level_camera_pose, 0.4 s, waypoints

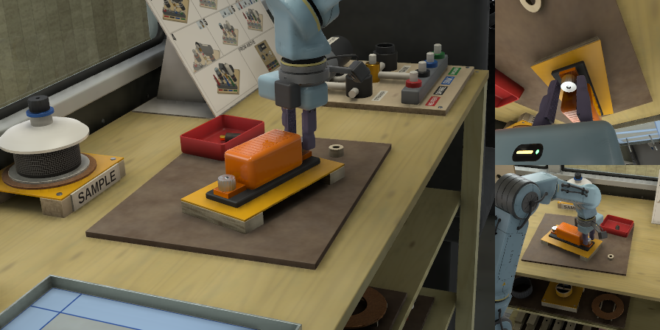R 59 403 1071, 0 100 0, 65 0 -76, 27. Camera 1331, -2 38 93, 100 6 0
R515601518500600500565500424027

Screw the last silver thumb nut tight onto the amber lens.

R515601519499600500596501472027
